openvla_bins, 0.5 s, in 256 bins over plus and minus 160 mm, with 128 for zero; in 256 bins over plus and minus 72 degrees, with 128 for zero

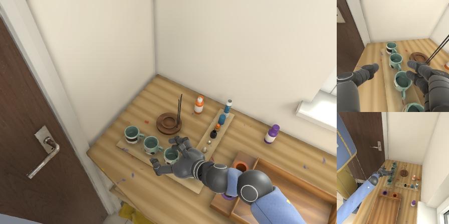R -12 143 950, -57 -15 81, 73 -54 42, 71, tips 0 -47 177, 15 46 178, -15 46 178. Camera 971, 2 -60 -80

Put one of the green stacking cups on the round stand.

155 127 142 128 123 122 119 128 128 128 128 128 128 128 128 128
